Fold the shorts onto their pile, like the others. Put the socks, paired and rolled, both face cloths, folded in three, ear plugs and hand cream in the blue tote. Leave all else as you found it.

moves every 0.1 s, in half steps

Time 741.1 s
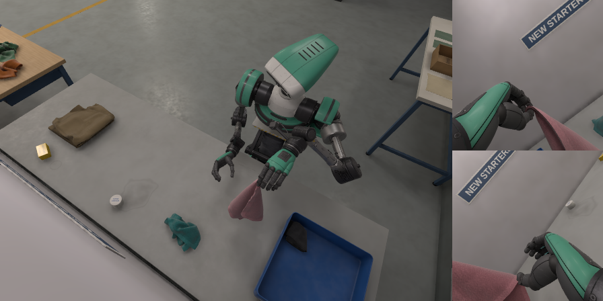C555 R512740380520500402402500480045t515517625i521576626m504577626r487577622l473579610e535779506 L539677341462582456553558563000t517457622i520441625m504444624r488447622l473445609e637706372

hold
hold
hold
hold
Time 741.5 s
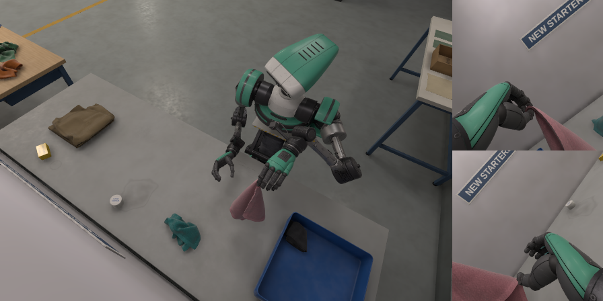C555 R512740380520500402402500480045t515517625i521576626m504577626r487577622l473579610e535779506 L539677341462582456553558563000t517457622i520441625m504444624r488447622l473445609e637706372

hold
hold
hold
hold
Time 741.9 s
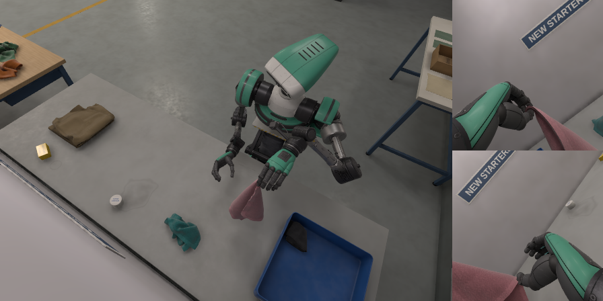C555 R512740380520500402402500480045t515517625i521576626m504577626r487577622l473579610e535779506 L539677341462582456553558563000t517457622i520441625m504444624r488447622l473445609e637706372

R503500500499502498500e500500500 L498498501500496500500
R504498499e502500499 L498498501500494500500
R507498499500504500500e502500496 L498498501500492500500
R509498498500506500500e505500496 L498498501500490500500
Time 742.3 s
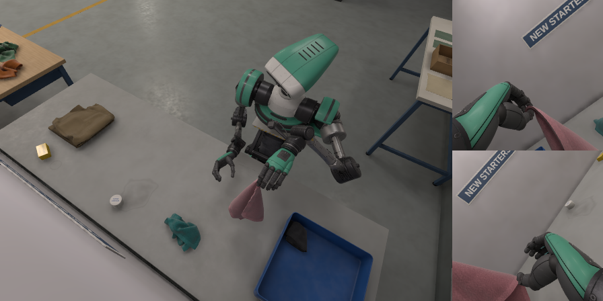C555 R513740380519500402402501481044t515517625i521576626m504577626r487577622l473579610e536779506 L539677341464582455550558565000t517457622i520441625m504444624r488447622l473445609e636705372

R510498499500506500500e506502495 L498498501500488500500
R510498499500506500500e508502494 L500496503502488499500
R512498498500506500500e508502494 L498498501502486499500
R513498497500506500500e509500492 L497496503500484500500
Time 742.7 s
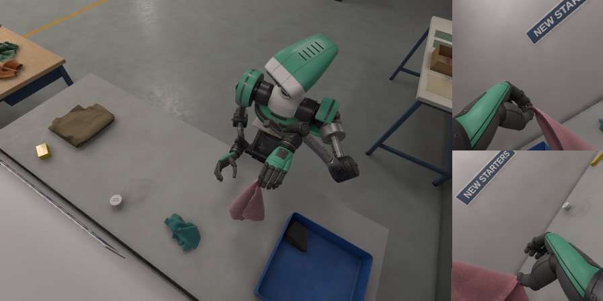C555 R515740379514500401401500486044t515517625i521576626m504577626r487577622l473579610e537779504 L539677341469582452544557569000t516457622i520441625m504444624r488447622l473445609e632703372

R513498497500508500500e509500492 L498498501500484500500
R514498498500508500500e511500491 L498498501500484500500
R514498498500508500500e511500491 L497496503502484499500
R516498497500508500500e509500489 L497496503503482500500
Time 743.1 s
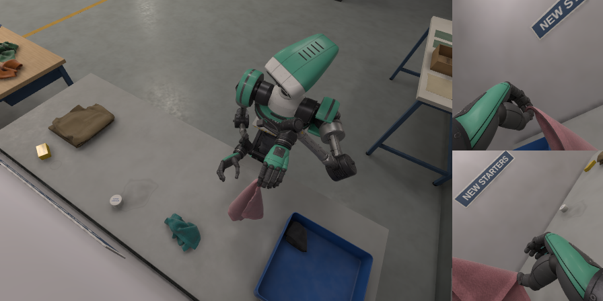C555 R518739379508500400400500492044t515517625i521576626m504577626r487577622l473579610e539779503 L539676341475583449535556575000t516457622i520441625m504444624r488447622l473445609e628701372

R516498497500510500500e508500488 L497496503501482502500
R516498497500510500500e507500486 L497498503500482500500
R517498499500510500500e507500486 L497498503500480500500
R519498497500510500500e506500485 L498496501502480499500
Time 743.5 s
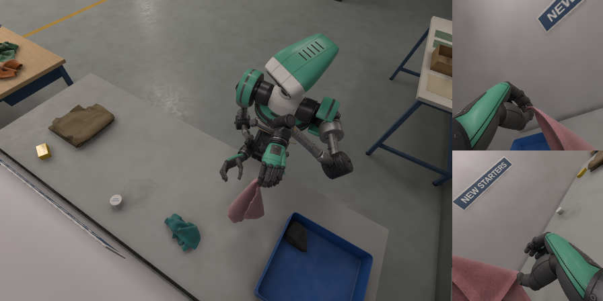C555 R521739378501500400400500499044t515517625i521576626m504577626r487577622l473579610e541779500 L538676341482583447524556579000t516457622i520441625m504444624r488447622l473445609e623698373

R517496496500510500500e504500483 L497496503502480499500
R517496496500508500500i500501500r500501500e503500482 L496498501500480500500
R517498496500508500500e501500483 L496496501500478500500
R517498499500510500500e502500480 L496496501502478499500
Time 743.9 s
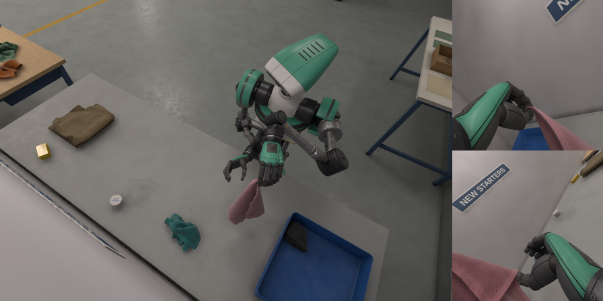C555 R525739377494500400400500506045t515517625i521577626m504577626r487577622l473579610e542779496 L538675341491583445512555582000t516457622i520441625m504444624r488447622l473445609e617694375

R517496499500510500500e502498480 L497496503502480499500
R519498497500510500500e500498479 L498498501500480500500
R517496496500510500500e501498476 L498496501501480502500
R517498496500510500500t500499500m500501500e502498477 L496496501501480502500i500510497e478476514
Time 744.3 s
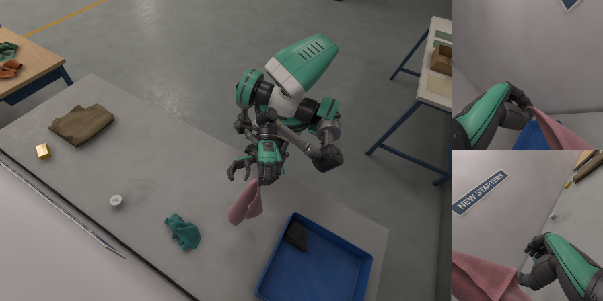C555 R528738377486500401401500514045t515517625i521577626m504577626r487578622l473579610e542779492 L538675342499584445499555584000t515457622i520441625m504444624r488447622l473445609e611691377

R517498496500510500500e501496476 L494498502502482499500e493450516
R516498497500508500500e499496477 L495498504502482499500e501432520
R516496497500508500500e499496477 L497496503502482499500e498436525
R516498497502508499500e501496476 L498496501501482502500e492444528
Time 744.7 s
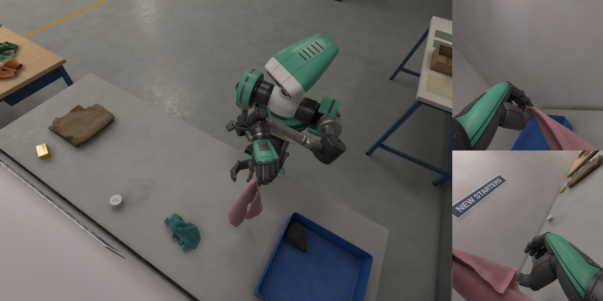C555 R531737376479499402402500521046t515516625i521577626m504578626r487578622l473579610e542778487 L537675342508584446488554583000t515457622i521442625m504444624r488447622l473445609e610679382

R516498497502508499500e499496477 L497496500501482502500m500502500e489452527
R516498497500508500500e499496477 L497498500502484499500e486462527
R513496497500508500500e499494477 L497496503502486499500e482468525
R513498497500506500500l500501500e498494479 L498496501500486500500t502489496i499510497e482474525
